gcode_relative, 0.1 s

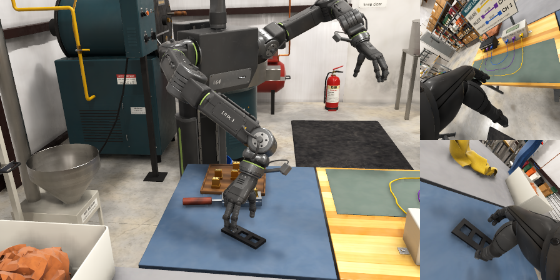R 653 -347 49, -1 0 -100, 22 -98 0, 66, tips 12 0 104, 20 78 105, 6 78 105, -8 34 55, -18 33 50. L 503 307 289, 0 0 -100, -100 0 0, 81, tips 13 10 103, 18 -89 104, 3 -89 105, -11 -90 102, -24 -88 86. Base. Camera 1324 -849 598, -79 49 -37, 54 84 -4

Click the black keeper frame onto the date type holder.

T1 G91 G1 X0.0 Y0.5 Z-0.2 A0.0 B0.0 C0.0 S65.8
T2 G91 G1 X-0.3 Y-0.1 Z0.2
